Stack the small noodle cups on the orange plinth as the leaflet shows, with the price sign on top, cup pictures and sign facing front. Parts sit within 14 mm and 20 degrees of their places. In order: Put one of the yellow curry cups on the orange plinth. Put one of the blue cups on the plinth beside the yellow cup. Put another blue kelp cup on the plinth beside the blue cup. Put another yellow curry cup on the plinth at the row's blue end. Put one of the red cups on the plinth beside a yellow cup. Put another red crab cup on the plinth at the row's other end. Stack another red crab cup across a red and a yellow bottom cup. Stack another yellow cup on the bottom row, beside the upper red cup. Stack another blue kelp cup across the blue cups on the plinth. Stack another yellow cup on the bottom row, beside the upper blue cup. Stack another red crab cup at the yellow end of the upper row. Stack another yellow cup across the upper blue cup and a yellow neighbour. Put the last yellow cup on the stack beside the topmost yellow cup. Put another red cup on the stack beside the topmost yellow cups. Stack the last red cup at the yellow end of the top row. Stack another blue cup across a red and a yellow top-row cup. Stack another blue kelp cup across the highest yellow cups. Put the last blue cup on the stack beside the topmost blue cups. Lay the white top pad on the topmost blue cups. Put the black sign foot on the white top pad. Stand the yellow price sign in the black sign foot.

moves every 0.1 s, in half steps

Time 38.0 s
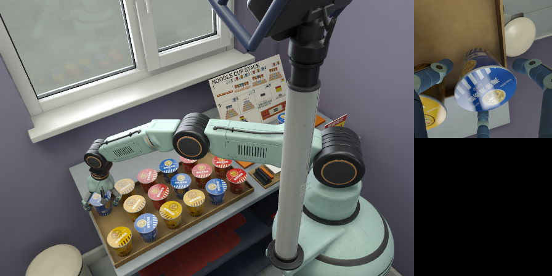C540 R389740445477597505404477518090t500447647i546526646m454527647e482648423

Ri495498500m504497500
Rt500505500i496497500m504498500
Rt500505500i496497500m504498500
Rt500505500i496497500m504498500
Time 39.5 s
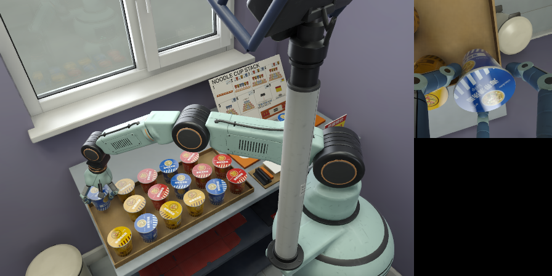C540 R389730445477597506404476518070t500458647i537522646m462522646e483639423

R512430508500502500500
R526446514
R544462523
R560474532499502498500
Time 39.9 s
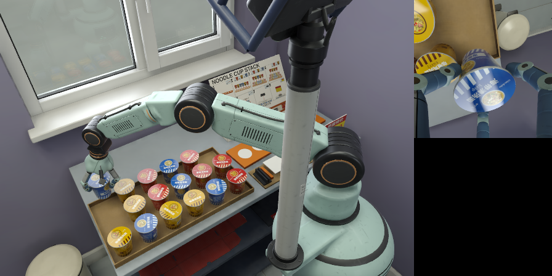C540 R394717448477597506405476518070t500458647i537522646m462522646e487622425

R578486543499504498500
R589492550502506499500
R600496556502506499500
R608498559499506498500
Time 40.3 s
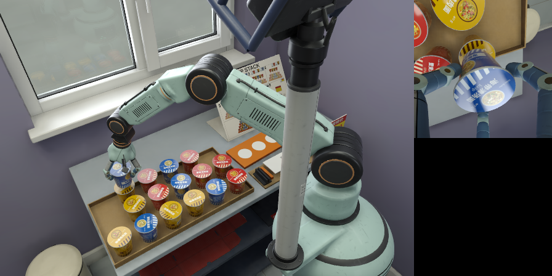C540 R414715458477597507405476522070t500458647i537522646m462522646e496605431

R612500561499508498500
R611500560499508498500
R611500560500508497500
R611498560500510497500
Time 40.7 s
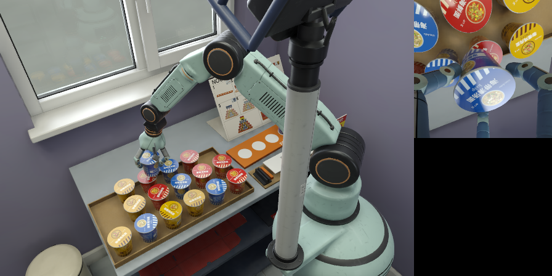C540 R438715472477597508407476528070t500458647i537522646m462522646e508594438

R610498558500510497500
R608500559500510500500
R609500561500510500500
R610500558500510497500
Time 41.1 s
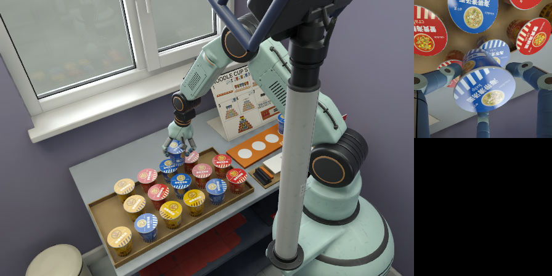C540 R463715485478597510409476535070t500458647i537522646m462522646e520587445

R611500560500510497500
R608500559500510497500
R611500560500510497500
R611502560500510500500
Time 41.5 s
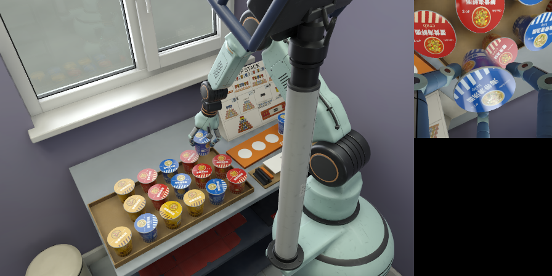C540 R487715498479597511412477542070t500458647i537522646m462522646e532583452

R609504561500510500500
R611506560500510497500
R610508558500510497500
R610510558502510499500
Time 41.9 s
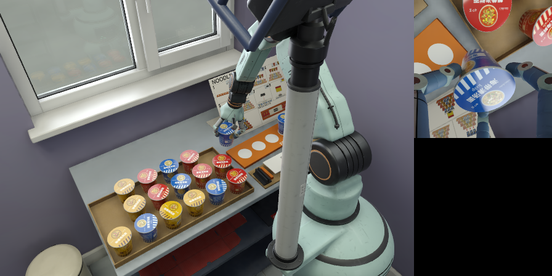C540 R512716512480597512416477548070t500458647i537522646m462522646e544583460

R608512559502510499500
R608512559502508499500
R610514558500508500500
R607514558499508498500
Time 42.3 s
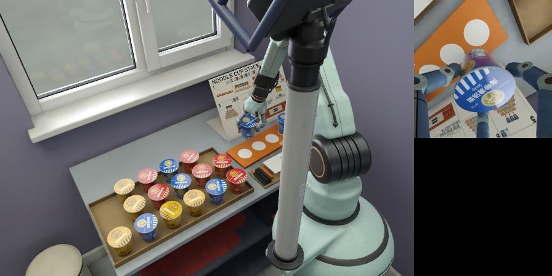C540 R536719525480597514419476553070t500458647i537522646m462522646e557586468

R601516555500506497500
R592518550502506499500
R577522542
R562528534502504499500
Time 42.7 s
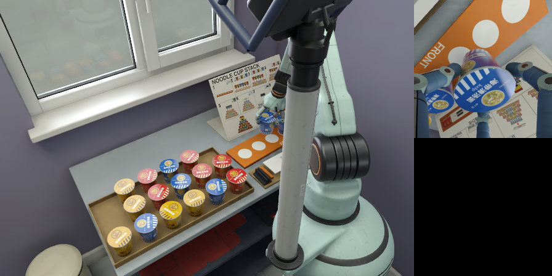C540 R556723536481597514421476557070t500458647i537522646m462522646e568593475

R541532522
R525534513
R510522505
hold
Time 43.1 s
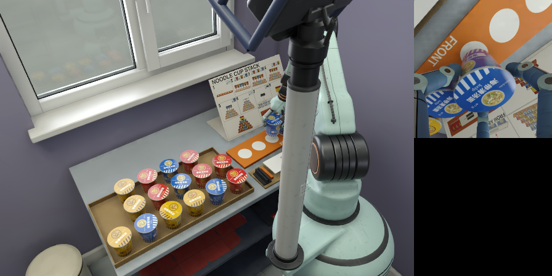C540 R562729540482597515422477558070t500458647i537522646m462522646e571599479

hold
hold
R498518501496500498500
R500536503492500497500
